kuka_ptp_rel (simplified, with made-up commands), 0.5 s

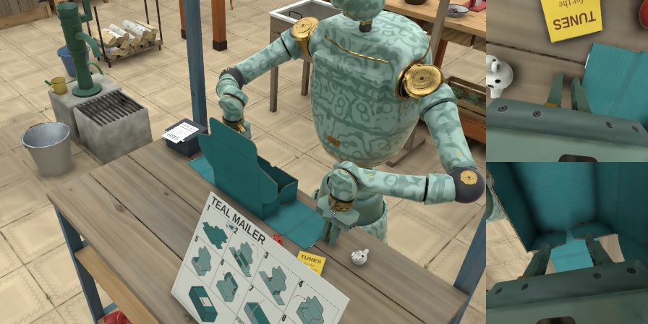R joints 65 28 -59 101 113 -137 17, 483 -139 88, 2 -1 -100, 100 9 2, 61. L joints 54 57 -66 116 83 -98 91, 448 273 14, 21 2 -98, 9 -100 0, 16. Torso joints 308. Base. Camera 1201 858 1001, -48 -63 -61, -79 61 -1

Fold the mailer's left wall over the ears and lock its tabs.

R: PTP_REL {A1 0.00, A2 0.06, A3 -0.01, A4 0.11, A5 0.04, A6 0.00, A7 0.06}
R: GRIP(62.5)
L: PTP_REL {A1 0.67, A2 -1.90, A3 -0.99, A4 1.75, A5 0.05, A6 -2.87, A7 4.95}
L: GRIP(0.0)
